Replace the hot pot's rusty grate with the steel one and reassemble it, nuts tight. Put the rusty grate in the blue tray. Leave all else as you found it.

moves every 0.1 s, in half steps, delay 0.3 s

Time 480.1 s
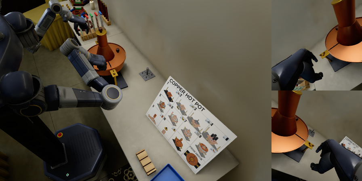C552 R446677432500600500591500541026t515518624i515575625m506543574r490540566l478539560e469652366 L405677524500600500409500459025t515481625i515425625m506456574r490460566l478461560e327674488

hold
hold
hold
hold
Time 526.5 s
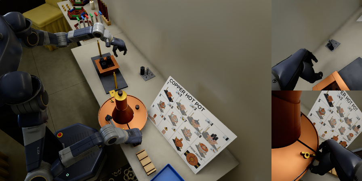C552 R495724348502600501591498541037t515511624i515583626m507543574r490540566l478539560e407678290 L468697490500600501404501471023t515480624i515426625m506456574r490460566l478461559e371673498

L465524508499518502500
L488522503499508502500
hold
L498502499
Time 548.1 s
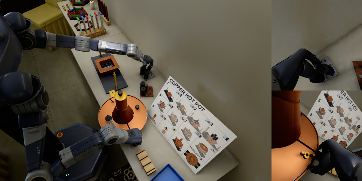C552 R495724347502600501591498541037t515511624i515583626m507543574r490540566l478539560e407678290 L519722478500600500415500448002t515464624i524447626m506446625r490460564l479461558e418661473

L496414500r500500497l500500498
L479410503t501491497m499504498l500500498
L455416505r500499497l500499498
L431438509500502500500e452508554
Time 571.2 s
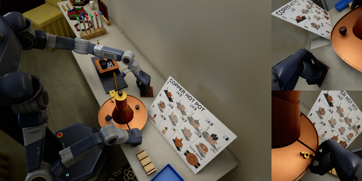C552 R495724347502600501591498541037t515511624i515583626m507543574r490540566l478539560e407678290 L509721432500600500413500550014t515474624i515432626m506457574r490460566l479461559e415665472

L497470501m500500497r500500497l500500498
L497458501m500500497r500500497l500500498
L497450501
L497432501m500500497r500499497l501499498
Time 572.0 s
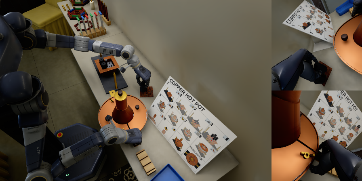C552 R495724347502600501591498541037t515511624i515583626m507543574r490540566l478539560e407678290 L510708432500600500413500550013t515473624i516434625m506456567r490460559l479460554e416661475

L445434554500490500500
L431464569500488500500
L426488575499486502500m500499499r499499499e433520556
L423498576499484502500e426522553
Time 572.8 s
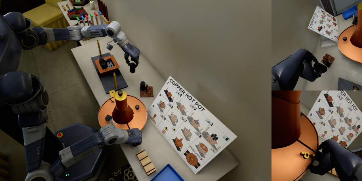C552 R495724348502600501591498541037t515511624i515583626m507543574r490540566l478539560e407678290 L491683451500600500408501538013t515473624i516434625m506455563r490458556l478458551e401658494

L423502576499486502500e420522519
L423500576501486503500e421518513
L423498576501486503500e421518507
L423498576500486500500e422516500
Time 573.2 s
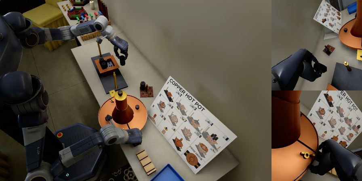C552 R495724348502600501591498541037t515511624i515583626m507543574r490540566l478539560e407678290 L474683468501600499404501528013t515473624i516434625m506455563r490458556l478458551e382663501

L428502572500486500500e427516496
L441516558500488500500e441518489
L459530540499492502500
L480532519
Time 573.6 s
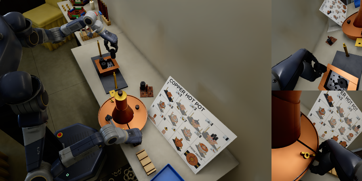C552 R495724348502600501591498541037t515511624i515583626m507543574r490540566l478539560e407678290 L457683485501600499401501517013t515473624i516434625m506455563r490458556l478458551e364668503

L493528505
L498516499502500501500
L498504499
hold
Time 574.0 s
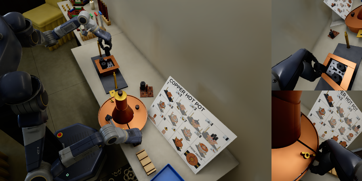C552 R495724348502600501591498541037t515511624i515583626m507543574r490540566l478539560e407678290 L448689494500600499401500511013t515473624i516434625m506455563r490458556l478458551e354673500

hold
hold
hold
L502500496
hold
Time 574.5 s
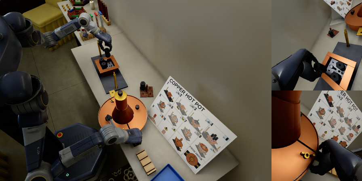C552 R495724348502600501591498541037t515511624i515583626m507543574r490540566l478539560e407678290 L448691495500600499401500511013t515473624i516434625m506455563r490458556l478458551e353674499

hold
hold
L498516499
L498534499
L498544499499498502500
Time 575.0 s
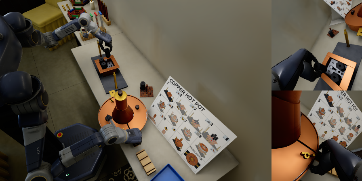C552 R495724348502600501591498541037t515511624i515583626m507543574r490540566l478539560e407678290 L449691494500600499401500511013t515473624i516434625m506455563r490458556l478458551e354674499

L500546500
L500538500501500503500
L498528499
L498524499e495504493
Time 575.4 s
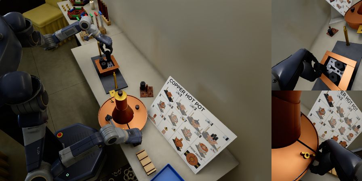C552 R495724348502600501591498541037t515511624i515583626m507543574r490540566l478539560e407678290 L449698494499600499401499510013t515473624i516434625m506455563r490458556l478458551e353677496

L498522499e494504495
L498520499
L498516499
L498508499
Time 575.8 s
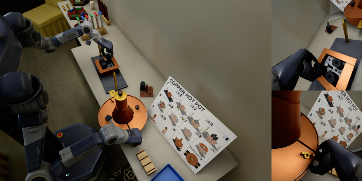C552 R495724348502600501591498541037t515511624i515583626m507543574r490540566l478539560e407678290 L449705494498600499401498510013t515473624i516434625m506455563r490458556l478458551e352679493

hold
L497500501
hold
Lt502489498i501510498r500499500
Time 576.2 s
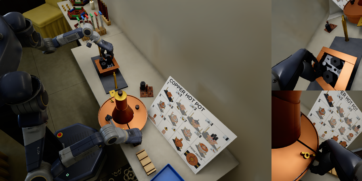C552 R495724348502600501591498541037t515511624i515583626m507543574r490540566l478539560e407678290 L449709494498600499401498510013t515473624i516434625m506455563r490458556l478458551e351681492

L498498499t500496499i500503499
Lt500501500i500499500r500501500
Lt500502500i501498500r500501500
L500496500t500503500i501497500
L498482499t500504500i500497500
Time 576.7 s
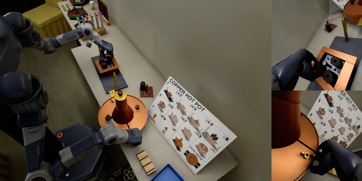C552 R495724348502600501591498541037t515511624i515583626m507543574r490540566l478539560e407678290 L449709494498600499401498510014t515473624i515433625m506455563r490457556l478458551e351681492

L498468499
L499452497500498500500t500503500i499498500m500501504r500500503l500501503
L505444494m500502507r500501504
L530454475500490500500i500498500m500502507l501502506
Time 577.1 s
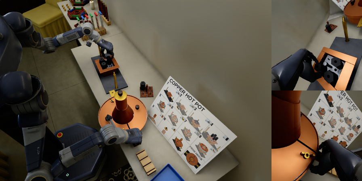C552 R495724348502600501591498541037t515511624i515583626m507543574r490540566l478539560e407678290 L449706494498600499401498510020t515477624i516429625m506455563r490458556l478458551e351680493

L557472452501482498500m500500506r500501505l501501504
L572488439501478498500i500499500m500500505l500500503e572486508
L575496436500476500500r500500504l500500502e581486503
L576498434501476498500r500500502l500500502e587488495
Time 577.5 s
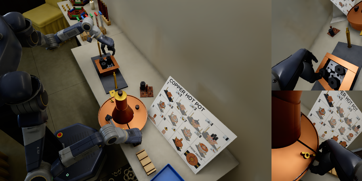C552 R495724348502600501591498541037t515511624i515583626m507543574r490540566l478539560e407678290 L453696490498600499400498505022t515479624i515427625m506457570r490459560l479460556e356676497

L576498434501476498500r500500502e588488487
L575498436501476498500e592484480
L575498436499476497500l500501501e592480471
L575498436499476497500e591478464
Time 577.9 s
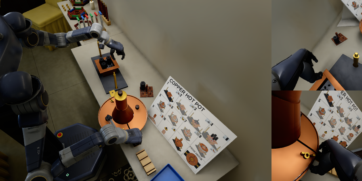C552 R495724348502600501591498541037t515511624i515583626m507543574r490540566l478539560e407678290 L471696476498600499401498487022t515479624i515427625m506457574r490460565l479460559e374673497

L575500436501476498500e591476455
L575500436501476498500e590472448
L575502436501476498500e584470441
L572516439501478498500e574474434
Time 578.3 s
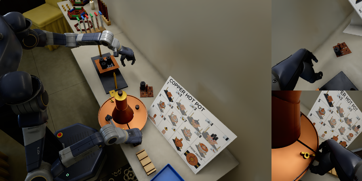C552 R495724348502600501591498541037t515511624i515583626m507543574r490540566l478539560e407678290 L488696463499600499405499469022t515479624i515427625m506457574r490460566l478461560e394669491

L565536445501480498500e560480431
L545554462501486498500
L523564480501492498500
L508556493499496497500
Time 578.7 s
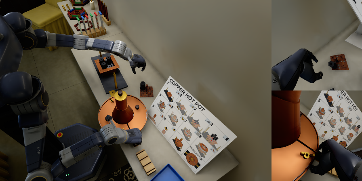C552 R495724347502600501591498541037t515511624i515583626m507543574r490540566l478539560e407678290 L505698449499600500412499453022t515479624i515427625m506457574r490460566l478461560e413662478

L500540500
L496522503
hold
hold
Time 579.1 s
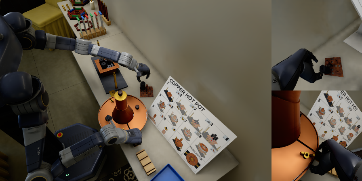C552 R495724347502600501591498541037t515511624i515583626m507543574r490540566l478539560e407678290 L510711444500600500415500448022t515479624i515427625m506457574r490460566l478461560e418663469

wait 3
L496498503
L496498505
hold
hold
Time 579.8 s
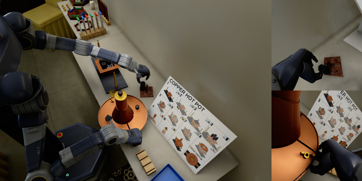C552 R495724347502600501591498541037t515511624i515583626m507543574r490540566l478539560e407678290 L510712444500600500415500448022t515479624i515427625m506457574r490460566l478461560e417665469

hold
L495510497
L494520495
L495524497500502500500
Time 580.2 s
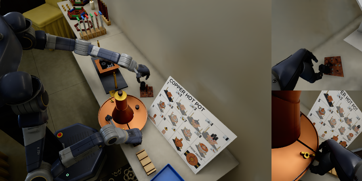C552 R495724347502600501591498541037t515511624i515583626m507543574r490540566l478539560e407678290 L510712445500600500415500448022t515479624i515427625m506457574r490460566l478461560e417665469

L497524501
L497524501
L497520501
hold
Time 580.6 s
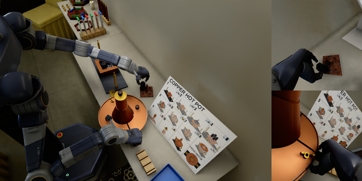C552 R495724347502600501591498541037t515511624i515583626m507543574r490540566l478539560e407678290 L509717444500600500414500449022t515479624i515427625m506457574r490460566l478461560e416666468

L497502501
hold
hold
Lt500497500i500504500
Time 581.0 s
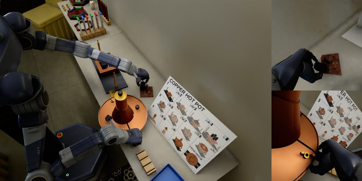C552 R495724347502600501591498541037t515511624i515583626m507543574r490540566l478539560e407678290 L509721444500600500414500449022t515479624i515427625m506457574r490460566l478461560e416668467

L498500499t500496500
Lt500496500i500504500
L497498501t500497500i500504500
Lt500497500i500505500
Lt500497500i500505500
Lt500501500i500501500
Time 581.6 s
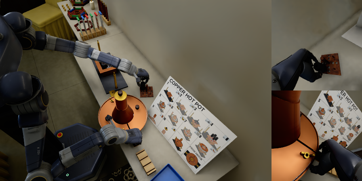C552 R495724347502600501591498541037t515511624i515583626m507543574r490540566l478539560e407678290 L509721444500600500414500449017t515476624i515430625m506457574r490460566l478461560e416668467

Lt500495499i500506498m500500499r500500499l501500499
Lt501489498i502511497m500500497r500500497l501500497
L497496501t501486496i502513496
L497484501m500500497r500500497l501500497
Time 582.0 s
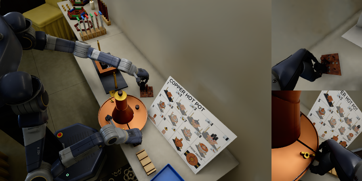C552 R495724347502600501591498541037t515511624i515583626m507543574r490540566l478539560e407678290 L509721444500600500414500449015t515475624i515432626m506457574r490460566l478461560e416668467

L497470501t501486496i501514496m500500497r500500497l501499497
L497456501m500500497
L497446501m500500497r500500497l500500498e513476511
L497428501m500500497l500500498
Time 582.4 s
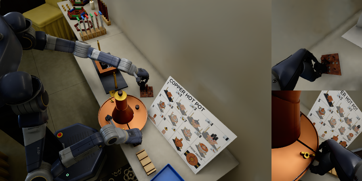C552 R495724347502600501591498541037t515511624i515583626m507543574r490540566l478539560e407678290 L509720444500600500414500449013t515473624i516434625m506457571r490460563l479461557e416667467

L496412503m500500497r500499497l500500498
L490400506499498502500
L479398512499496502500m500499498l500499499
L455416529500492500500e492478536
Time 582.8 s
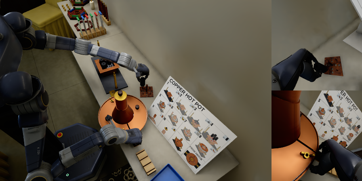C552 R495724347502600501591498541037t515511624i515583626m507543574r490540566l478539560e407678290 L509708444500600500414500448013t515473624i515434625m507457567r490460559l479461554e417663470

L430442548500486500500m500499498r499499499l500499499e471496551
L415470561500482500500e457516553
L409490565500482500500e445528549
L407500564501482503500r500499499l500499499e441532545
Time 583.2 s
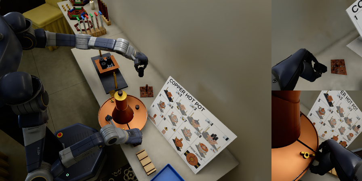C552 R495724347502600501591498541037t515511624i515583626m507543574r490540566l478539560e407678290 L505687447500600500416500446013t515473624i515434625m507456564r490459557l479460552e418657475

L405500563501480503500e438530541
L405502563500480500500e433530537
L407502564500480500500
L407502564499480502500
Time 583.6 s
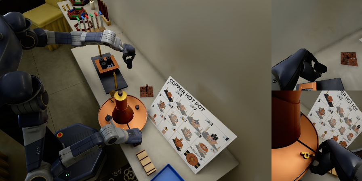C552 R495724348502600501591498541037t515511624i515583626m507543574r490540566l478539560e407678290 L486683461500600500424500435013t515473624i515434625m507455563r490458557l478459551e406662486

L411504561499482502500
L427516549501486503500e431526514
L447528537502490501500e442524505
L471534519500494500500e459522498
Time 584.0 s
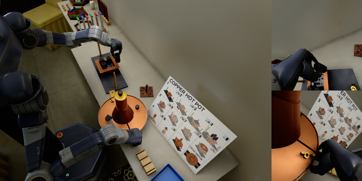C552 R495724347502600501591498541037t515511624i515583626m507543574r490540566l478539560e407678290 L466683474501600500435500424013t515473624i515434625m507455563r490458556l478458551e391669493

L489530504
L498518499
hold
hold
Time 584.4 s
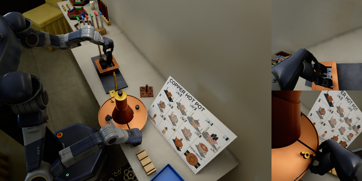C552 R495724348502600501591498541037t515511624i515583626m507543574r490540566l478539560e407678290 L454688483501600500441500419013t515473624i515434625m507455563r490458556l478458551e378675495

hold
L497510505498500499500
L498520508496500500500
L497524505
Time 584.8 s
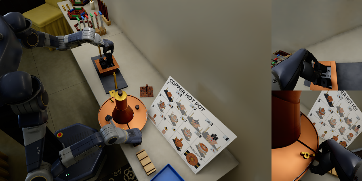C552 R495724348502600501591498541037t515511624i515583626m507543574r490540566l478539560e407678290 L454691482500600500441500419013t515473624i515434625m507455563r490458556l478458551e377676494

L499524502
L497524501t500487497r500499500
L498522499
L498522499
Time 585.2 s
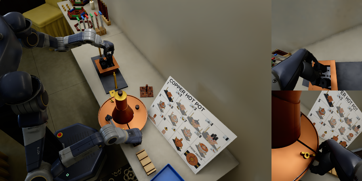C552 R495724348502600501591498541037t515511624i515583626m507543574r490540566l478539560e407678290 L454695484500600498441498419013t515473624i515434625m507455563r490458556l478458551e374678493

L497524501
L497524501e488506497
L498522499
L498522499
